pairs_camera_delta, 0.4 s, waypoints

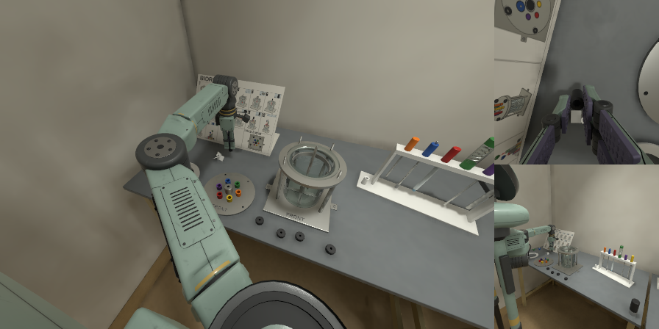R -74 -91 797, 0 71 71, -6 71 -71, 15. Base. Head 22 45. Camera 1351, 0 -71 -70

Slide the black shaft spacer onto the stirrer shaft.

position x=+51 y=-9 z=-78 rotation rx=-0.3 ry=-0.1 rz=-0.6 grip=-15 | base forward=+0 left=+0 turn_left=+0.0
